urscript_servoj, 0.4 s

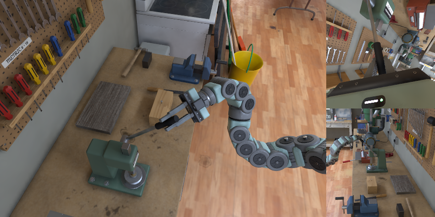R joints 43 15 -27 28 37 -38 -67, 719 52 434, 65 76 -9, -65 48 -59, 24. Torso joints 600. Base. Camera 632 459 1057, 14 -59 -79, -97 -24 1
servoj([0.7478, 0.2667, -0.4787, 0.4916, 0.6387, -0.6636, -1.1729])
rq_move(200)
set_torso([0.600])
set_base([0.000, 0.000, 0.0000])

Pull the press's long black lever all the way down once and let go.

servoj([0.6389, 0.2010, -0.3142, 0.5412, 0.9705, -0.6251, -1.3026])
rq_move(255)
